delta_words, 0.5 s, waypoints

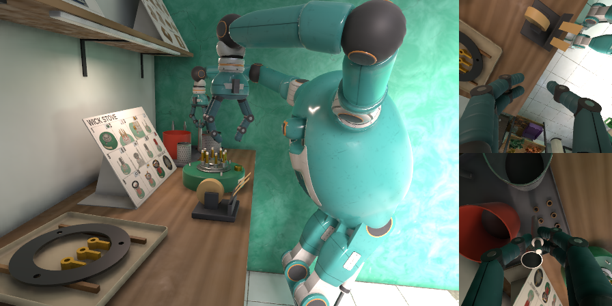R -136 212 1399, 3 100 1, 89 -2 -45, 7, tips 0 -12 145, 12 11 146, -12 12 147. L 1 129 695, -1 100 0, 94 1 34, 35, tips 0 27 145, 12 -25 146, -12 -25 147. Base. Camera 386, 1 24 97, 100 -4 0

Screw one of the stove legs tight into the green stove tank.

R right 73 up 27 near 133 ccw 35 close 7t500515493i500489496m500486494 L open 1t500500500i500501500m500500500
